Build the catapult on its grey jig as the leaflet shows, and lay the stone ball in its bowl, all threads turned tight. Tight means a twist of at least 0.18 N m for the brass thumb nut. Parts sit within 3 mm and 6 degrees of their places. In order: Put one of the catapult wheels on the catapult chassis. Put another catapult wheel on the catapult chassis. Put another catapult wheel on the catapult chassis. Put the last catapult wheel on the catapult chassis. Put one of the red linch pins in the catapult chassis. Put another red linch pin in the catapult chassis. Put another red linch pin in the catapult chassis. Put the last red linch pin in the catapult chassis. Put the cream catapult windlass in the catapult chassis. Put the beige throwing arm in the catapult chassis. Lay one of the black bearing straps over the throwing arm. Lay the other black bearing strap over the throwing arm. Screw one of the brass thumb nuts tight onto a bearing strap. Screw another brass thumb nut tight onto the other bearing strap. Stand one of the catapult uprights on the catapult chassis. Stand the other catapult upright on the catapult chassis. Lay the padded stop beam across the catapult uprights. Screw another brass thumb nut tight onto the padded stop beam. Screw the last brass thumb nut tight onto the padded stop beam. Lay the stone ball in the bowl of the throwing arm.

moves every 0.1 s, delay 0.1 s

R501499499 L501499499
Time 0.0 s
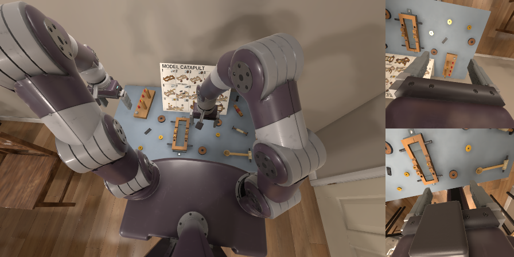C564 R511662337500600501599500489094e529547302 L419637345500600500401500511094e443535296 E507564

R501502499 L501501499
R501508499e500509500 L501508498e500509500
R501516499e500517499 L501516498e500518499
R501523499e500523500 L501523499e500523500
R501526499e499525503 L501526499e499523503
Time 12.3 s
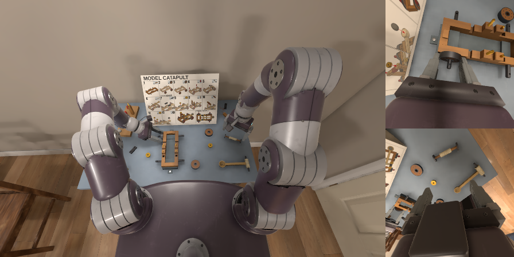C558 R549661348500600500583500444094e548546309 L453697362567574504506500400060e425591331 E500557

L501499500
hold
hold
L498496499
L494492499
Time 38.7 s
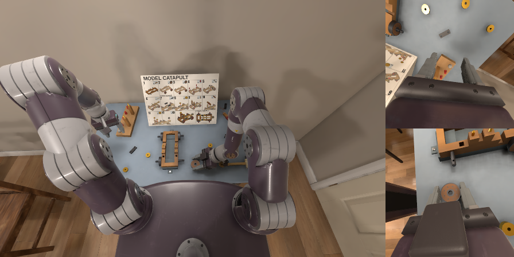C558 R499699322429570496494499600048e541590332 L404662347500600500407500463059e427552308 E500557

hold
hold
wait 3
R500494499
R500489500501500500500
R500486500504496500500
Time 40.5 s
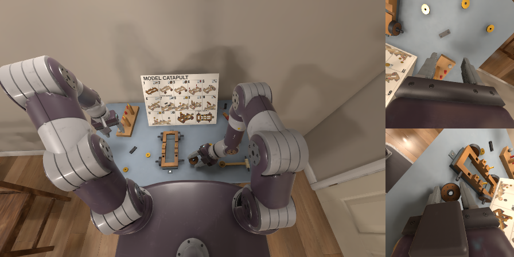C558 R498690323429571496438440550048e540580326 L404662348500600500407500463059e427552308 E500557

R498496501525476501500
R497497501524476501500
R497498501524476501500
R497499502524476502500
R497500501524476502500
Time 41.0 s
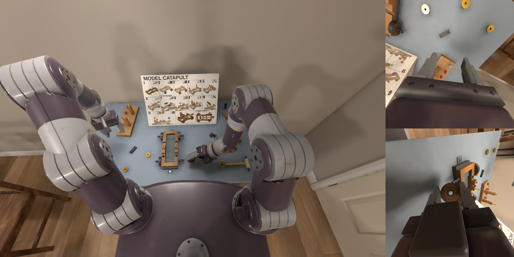C558 R496688324429570496431429487048e538579322 L404662348500600500407500463059e427552308 E500557

R497500501524476501500
R497501501524476501500
R497501501524476501500
R497502501525475501500
R498502501525476501500
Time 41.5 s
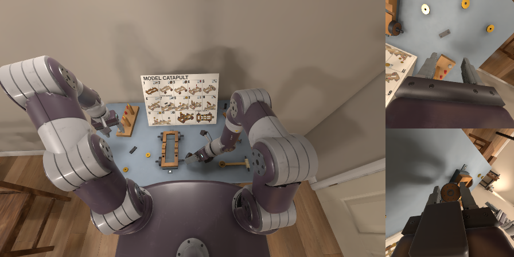C558 R494689325429571496452447430048e537580320 L404662348500600500407500463059e427552308 E500557

R498503501524476502500
R498503500524476502500
R499504500523477501500
R499507500522479501500
R499510500519482501500
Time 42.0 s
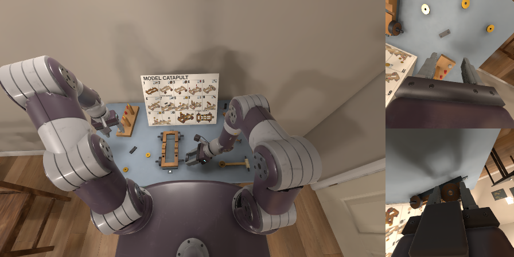C558 R492692326429570496492486401048e537583317 L404662348500600500407500463059e427552308 E500557

R500512500511489500500
R501512499504496500500
R501507499
hold
hold
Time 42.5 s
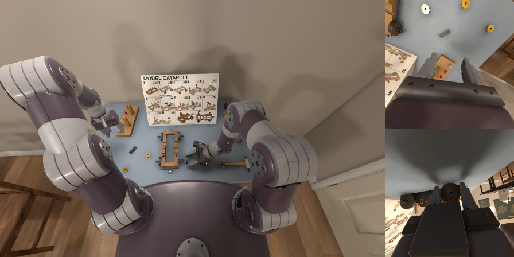C558 R492697326429570496506500400048e536589317 L404662348500600500407500463059e427552308 E500557

hold
R499500499
R497500499
R496500499
R497499499
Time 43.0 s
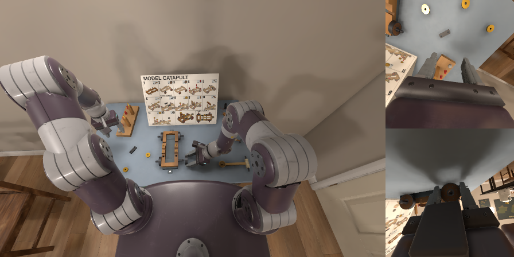C558 R491697326429571496506500400048e535589317 L404662348500600500407500463059e427552308 E500557

R497499499
R497499499
R497499499
R498499499
R499499499
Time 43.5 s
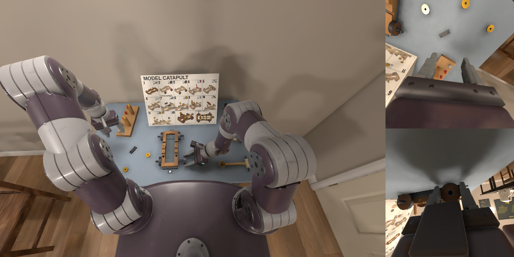C558 R489697326429571496506500400048e534589316 L404662348500600500407500463059e427552308 E500557

hold
hold
R497499499
R493499499
R490499499
R489499499
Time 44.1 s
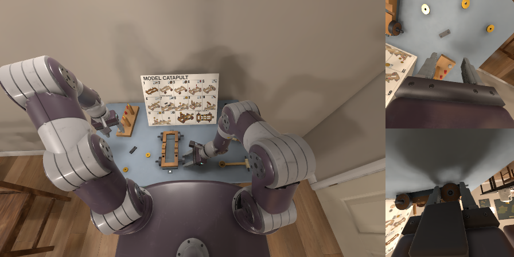C558 R487697326429571496506500400048e532589316 L404662348500600500407500463059e427552308 E500557

R490500498
R492500499
R496499499
R499499499501500500512
hold
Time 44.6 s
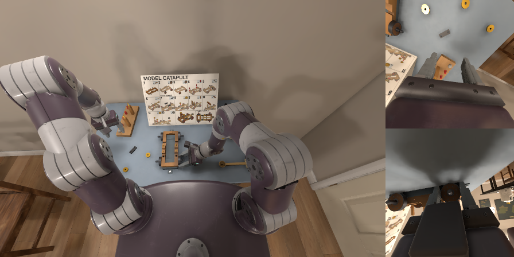C558 R482697326429571496506500400048e529589315 L404662348500600500407500463059e427552308 E500557

hold
hold
hold
hold
R504496499 L500494501500503500467
R508492499 L499488505501506500500
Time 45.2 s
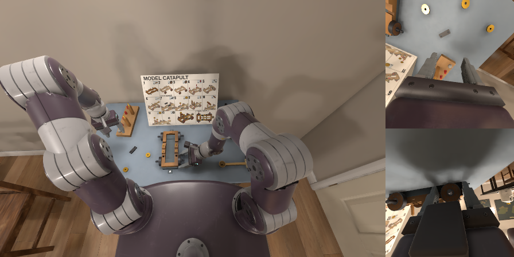C558 R482697326429571497506501400060e528589315 L404662348500600500407500464059e427552308 E500557

R511489500 L496484516503510499500
R514487501500499500500 L492484529504515499500
R519484503501498499500 L487487542504519499500
R525481506504495499500 L484492550504520498500
R535478511509486496500 L483500553505521498500
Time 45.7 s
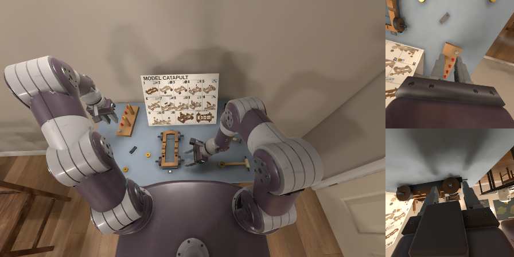C558 R490690327430571496508502400060e534583314 L399655363503600505401503489026e425554311 E500557

R544476515512478493500 L483507552506522499500
R548476516513473490500 L485519547507524500500
R548478516514470489500 L488531540508525500500
R546479515514469487500 L491543529509524501500
R544480515513470485500 L494550518509522501500
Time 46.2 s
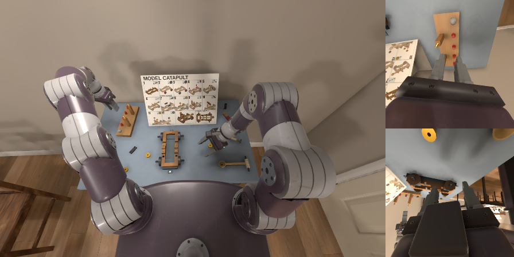C558 R514678335445583487551521416060e546569313 L391665387509599512406504533026e417575325 E500557

R542480514513470485500 L498547508507516501500
R543481515513470484500 L500540502504510501500
R543481515513471483500 L501528500503505501500
R541481515512472483500 L500518499
R537482515511475484500 L500508499
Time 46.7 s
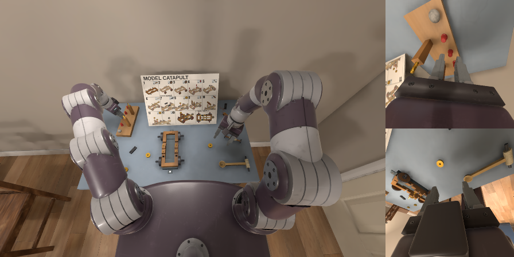C558 R536668343478597489590516460060e548558308 L390686391511598517416500554026e414593329 E500557

R532485513510478485500
R523489509507484489500
R514493506504490493500
R508496503502495496500
hold
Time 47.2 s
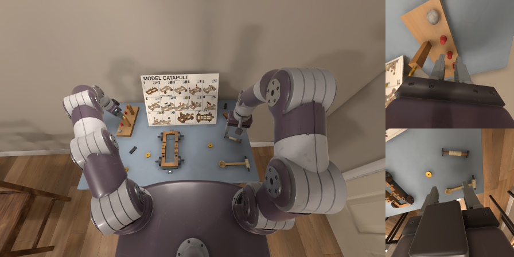C558 R549662349499600499600501490060e548553304 L390688391511598518415500553026e413594330 E500557

hold
hold
L501502498
L501507498
L500511499
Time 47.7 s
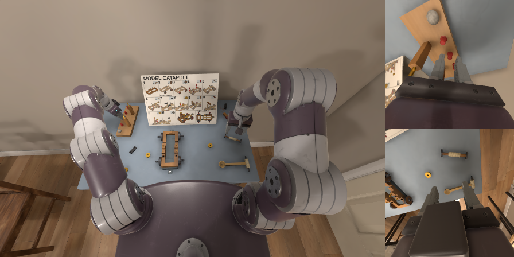C558 R549662349500600499600500490060e548552303 L390689391511598518415500553026e413595330 E500557

L500512500500499500500
L500510499
L500507499
L501504499
hold
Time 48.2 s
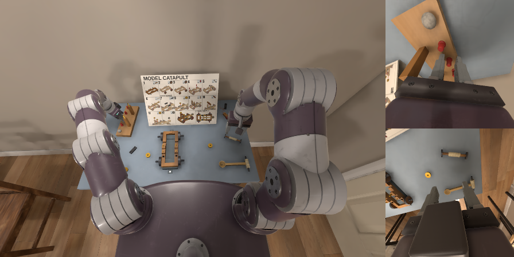C558 R549662349500600499600500490060e548552303 L390695391511598518415500552026e413600330 E500557

hold
L501498498500500500473
hold
hold
hold
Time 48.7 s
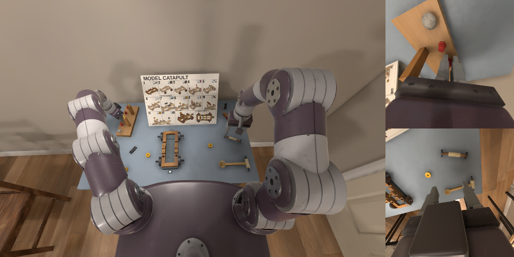C558 R549662349500600499600500490060e548552303 L390695391511598518415500552011e413600330 E500557

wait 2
L500494499
L500488499
L501483499
L501479498
L502475493500502500500
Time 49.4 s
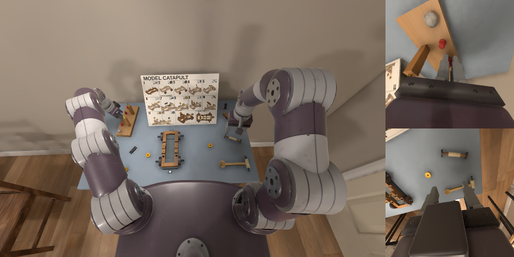C558 R549662349500600499600500490060e548552303 L390691391511598518415500552011e413596330 E500557

L502471487500505501500
L503465475499508501500
L504460465499510500500
L506457460499512500500
L509456460498514500500
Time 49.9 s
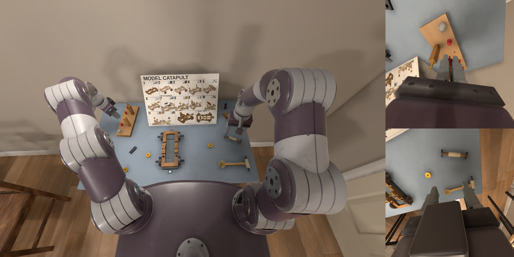C558 R549662349500600499600500490060e548552303 L391674381511598517421498561011e414577323 E500557

L517458461498515500500
L527462465498516500500
L541471473498517500500
L551480482498517500500
L557489490498515499500
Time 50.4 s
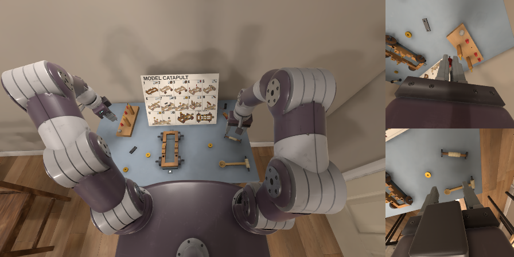C558 R549661350500600499600500490060e548553304 L403654364514598512440498580011e424555310 E500557

L560496496499514499500
L559503499500514499500
L558509499500515498500
L552520499500516498500
L544533499500517498500
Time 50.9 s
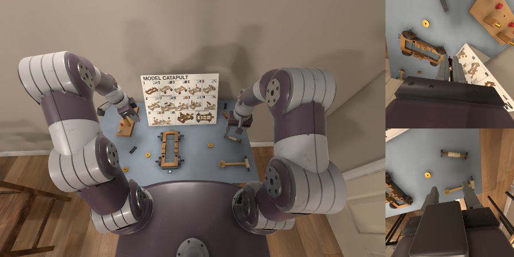C558 R549662350500600499600500490060e548553304 L433654362516598507464500593011e438550309 E500557

L531545499501516498500
L519552498501515498500
L509550498501512499500
L503543498501508500500
L501531498501504500500
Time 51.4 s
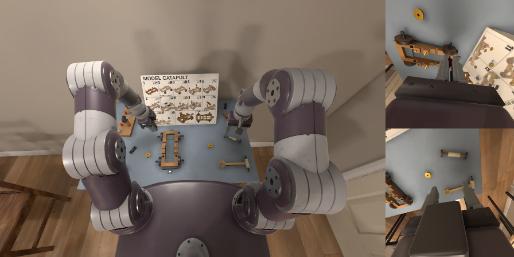C558 R549662349500600499600500490060e548553303 L448677361520598501491501600011e443563321 E500557

L500519499
L500508499
L500502499
hold
hold
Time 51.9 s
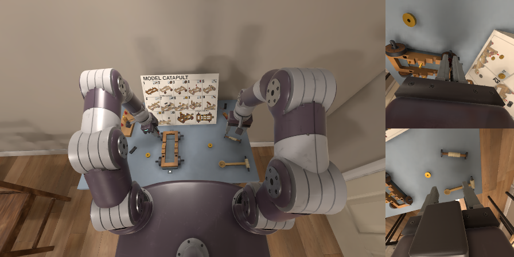C558 R549662349500600499600500490060e548553303 L448687361520598501495500600011e442570326 E500557

hold
hold
L499499499
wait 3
L500500500
L500500500501500499500
L500501500
L500503500
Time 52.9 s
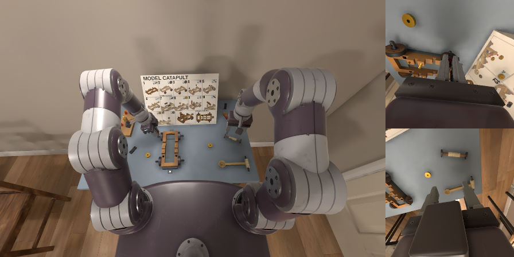C558 R549662349500600499600500490060e548553303 L448687361521598501495500600011e442571326 E500557

L501504499
L501504499
hold
hold
hold
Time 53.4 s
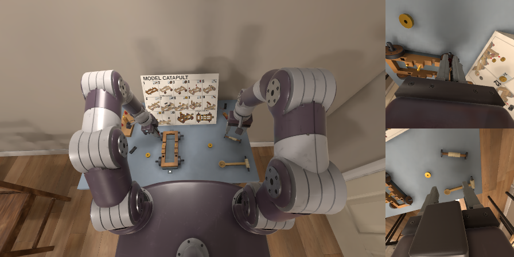C558 R549662349500600499600500490060e548553303 L448689362521598502495499600011e441572326 E500557

hold
L500502499
L500505499
L500506499
L500505499
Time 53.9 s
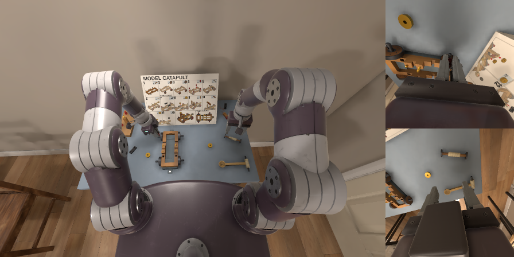C558 R549662349500600499600500490060e548553304 L448690362521598502495499600011e441573327 E500557

L500503499
L500501499500500500510
L500499499
hold
hold
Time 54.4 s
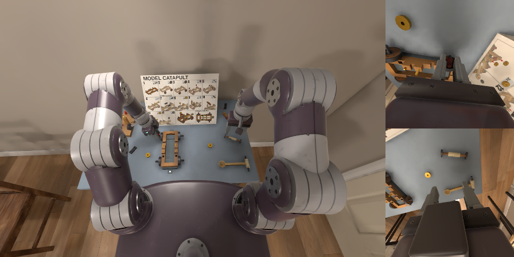C558 R549662349500600499600500490060e548553303 L448692362521598502495499600021e441574327 E500557

hold
hold
hold
L499495499
L498490499
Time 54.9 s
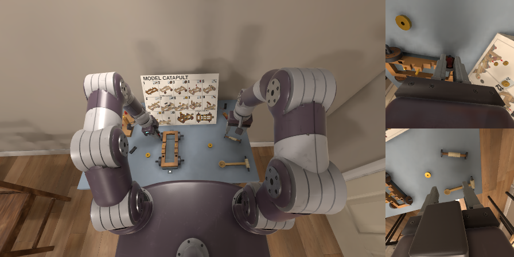C558 R549662349500600499600500490060e548552303 L448692362521598502495500600021e441574327 E500557

L497485499
L496482499500500501506
L492478500500497501500
L485475501500492500500
L467479502499484501500
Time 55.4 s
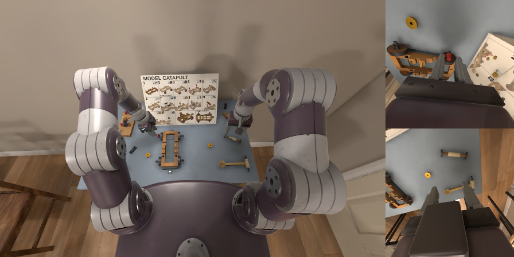C558 R549662349500600499600500490060e548553303 L444682362520598503491499600027e440568324 E500557

L450487503499478501500
L440493504499476501500
L438497504499476501500
L438499506500476501500
L439501509500475501500
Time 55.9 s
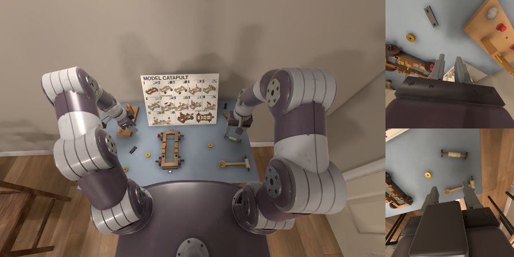C558 R549662349500600499600500490060e548553304 L416677364517598509452500588027e427566319 E500557

L442503518500473501500
L448507527501472501500
L465513533501476500500
L482518533501482500500
L493519522501490501500
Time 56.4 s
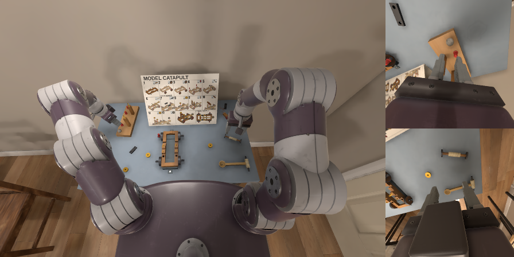C558 R549661350500600499600500490060e548553304 L391681376512598516418501557027e413578322 E500557

L499516508
hold
L501502499
L501500499501500500500
hold
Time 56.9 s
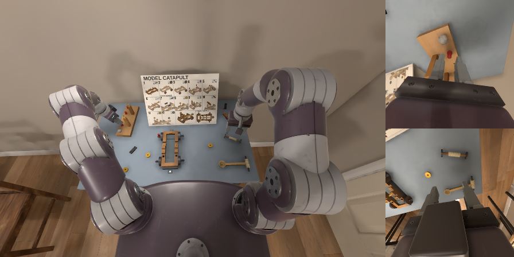C558 R549661349500600499600500490060e548552303 L389687380511598517415500553027e412586325 E500557

hold
hold
hold
L501498499
L502498499
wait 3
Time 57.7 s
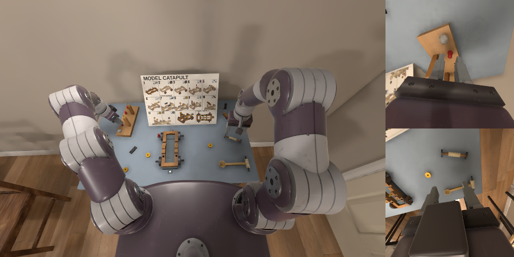C558 R549662349500600499600500490060e548553303 L390687380511598518415500553027e412586325 E500557

L500503499
L500508499
L500512499
L500513499
L500511499
L500508499
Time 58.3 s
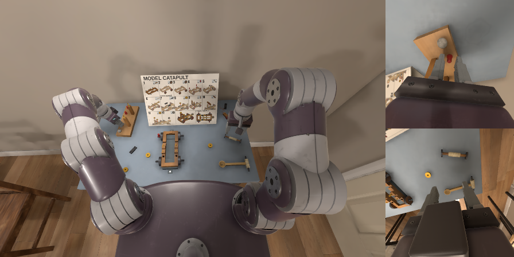C558 R549662349500600499600500490060e548553303 L389692380511598517415500553027e412590326 E500557

L501504499
hold
hold
L501498499501500500473
hold
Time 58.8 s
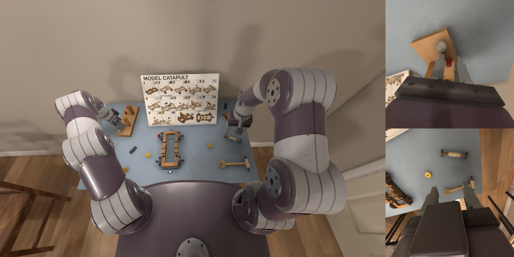C558 R549662349500600499600500490060e548553303 L389695380511598518415500553027e411592326 E500557

L500499499
hold
hold
hold
L501494499
L501488499
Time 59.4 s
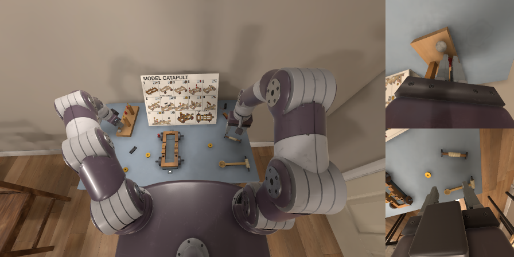C558 R549662349500600499600500490060e548552303 L389695380511598518415500553011e411592326 E500557

L501483499
L502480498
L508478491499503501500
L515477483499508501500
L527479471499514501500
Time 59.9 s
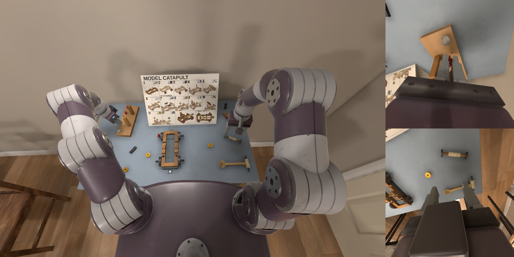C558 R549662349500600499600500490060e548553303 L392685378510598518417499555011e413584324 E500557

L538483461498518500500
L545486456498520500500
L547489455498521500500
L548494455498522500500
L549497456498522499500
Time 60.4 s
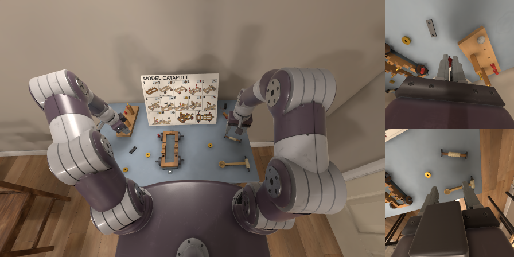C558 R549662350500600499600500490060e548553304 L412678358514598512440498580011e422565316 E500557

Re500501500 L549499456499522499500e521483490
L548501456499521499500
L548504456499521498500
L547506457500521498500
L542509461500519498500
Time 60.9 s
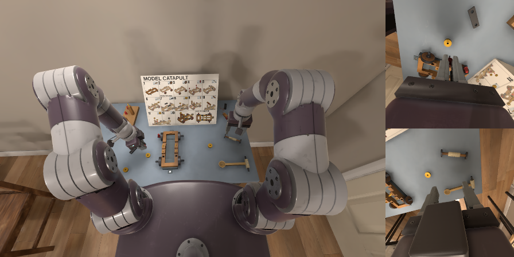C558 R549662350500600499600500490060e548553304 L438679335518598505475500597011e435558310 E500557

L534513467500516498500
L520515480500509498500
L507514492500503499500
L501509498
hold
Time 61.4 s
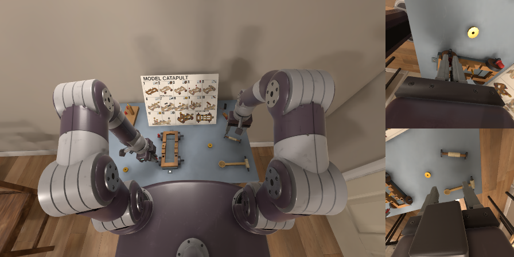C558 R549662350500600499600500490060e548553304 L450686324520598501494500600011e442562306 E500557

hold
L500499498
hold
hold
L499500500
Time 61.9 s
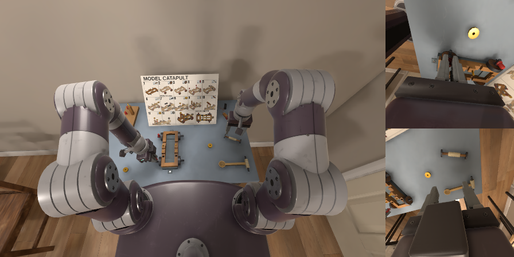C558 R549662350500600499600500490060e548553304 L450687324520598501494500600011e442563306 E500557

L499501499
L500503499
L500504499
L500504498
L500504499
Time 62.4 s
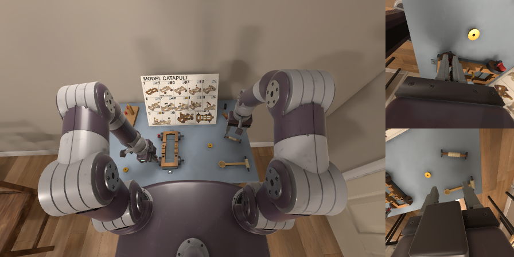C558 R549662350500600499600500490060e548553304 L450688324520598501494500600011e442565306 E500557

hold
hold
hold
hold
hold
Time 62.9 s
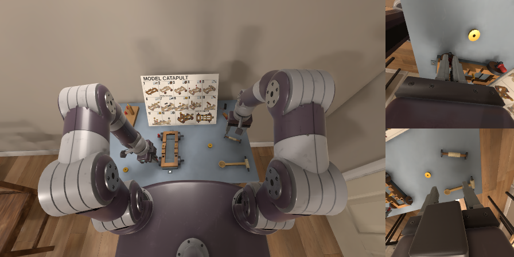C558 R549662350500600499600500490060e548553304 L450689324520598501494500600011e442566306 E500557

hold
L499500499
hold
hold
hold
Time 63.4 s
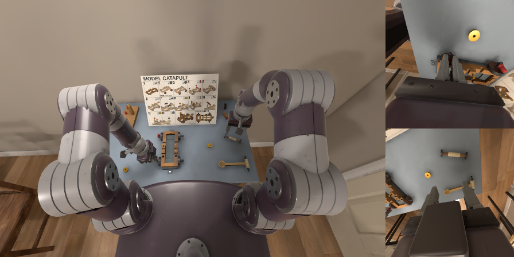C558 R549662350500600499600500490060e548553304 L450690324521598501494500600011e442566306 E500557

L500502499
L500505499
L500506499
L500506499
hold
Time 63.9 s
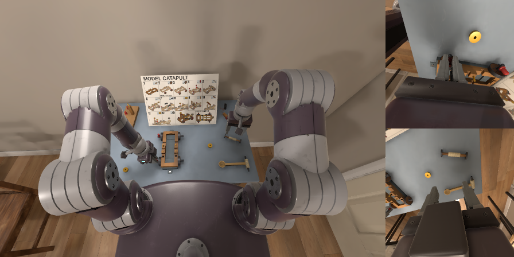C558 R549662350500600499600500490060e548553304 L450692324520598501494500600011e442568307 E500557

L500500499500500500510
hold
hold
hold
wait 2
L499495499
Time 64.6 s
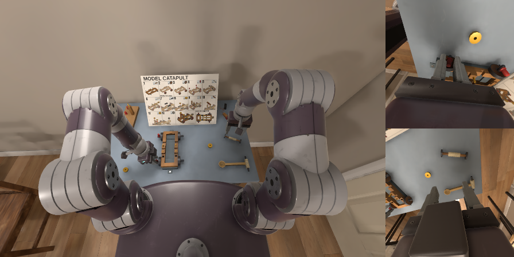C558 R549662350500600499600500490060e548553304 L450692324520598501494500600021e442569307 E500557

L498490499
L497486499
L497484498500501500500
L497485499500506502500
L497488499500512504500
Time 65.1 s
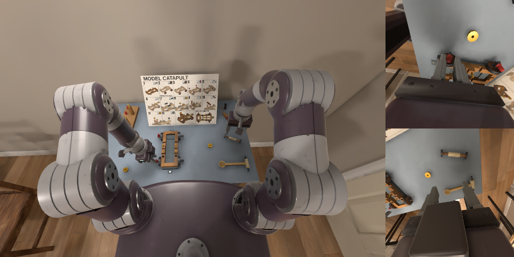C558 R549662350500600499600500490060e548553304 L449687324520598501494500600021e441563305 E500557

L497491498500519505500
L497492498500523506500
L497493499501525507500
L497494499503526508500
L498495499504524507500
